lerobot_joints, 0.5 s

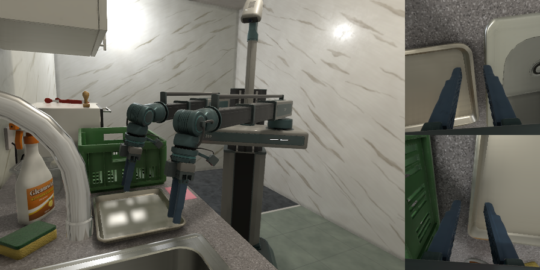R joints 18 137 137 -10 -83 41, 706 -429 45, 6 -20 -98, 85 52 -6, 35. L joints -25 232 235 1 -77 -34, 884 -225 46, 20 -11 -97, 84 52 11, 32. Torso joints 700. Camera 1477 -93 359, -98 -11 -17, -12 99 3
{"right_j1.pos": 18.1, "right_j2.pos": 137.4, "right_j3.pos": 137.4, "right_j4.pos": -10.1, "right_j5.pos": -83.3, "right_j6.pos": 40.5, "right_grip.pos": 43, "left_j1.pos": -25.1, "left_j2.pos": 231.7, "left_j3.pos": 235.4, "left_j4.pos": 0.8, "left_j5.pos": -77.0, "left_j6.pos": -33.9, "left_grip.pos": 40, "t1.pos": 700.1}

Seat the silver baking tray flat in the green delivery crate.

{"right_j1.pos": 18.1, "right_j2.pos": 137.6, "right_j3.pos": 137.6, "right_j4.pos": -10.1, "right_j5.pos": -83.3, "right_j6.pos": 40.6, "right_grip.pos": 43, "left_j1.pos": -25.1, "left_j2.pos": 231.7, "left_j3.pos": 235.4, "left_j4.pos": 0.8, "left_j5.pos": -76.9, "left_j6.pos": -33.8, "left_grip.pos": 40, "t1.pos": 674.0}
